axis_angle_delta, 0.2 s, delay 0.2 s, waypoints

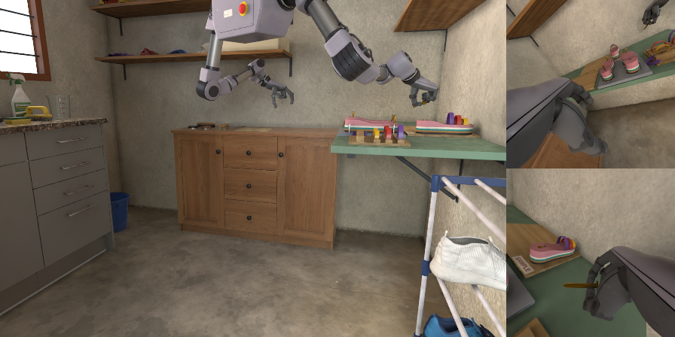R 473 -484 1003, 34 8 -94, 76 -61 22, 0, tips 15 35 108, 21 54 109, 5 44 68, -11 41 61, -27 39 55. L 399 192 1003, 10 -26 -96, -80 55 -23, 74, tips 15 -2 125, 25 -91 126, 5 -91 125, -11 -40 66, -27 -38 59. Base. Camera -932 -1017 1049, 66 72 -22, 74 -68 0

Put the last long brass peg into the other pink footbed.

right position: 1.6 4.6 -0.1; rotation: -0.71 -0.26 0.65 17.6; gripper: 0.0; thumb: 0.0 0.2 -0.1; index: 0.0 -0.2 -0.1; middle: 0.0 0.0 0.0; ring: 0.0 0.0 0.0; little: 0.0 0.0 0.0
left position: 0.0 0.1 0.0; rotation: 0.00 -0.45 0.89 0.1; gripper: 7.5; thumb: 0.0 0.0 0.0; index: 0.0 0.0 0.0; middle: 0.0 0.0 0.0; ring: 0.0 0.0 0.0; little: 0.0 0.0 0.0
base: 0.0 0.0 0.0
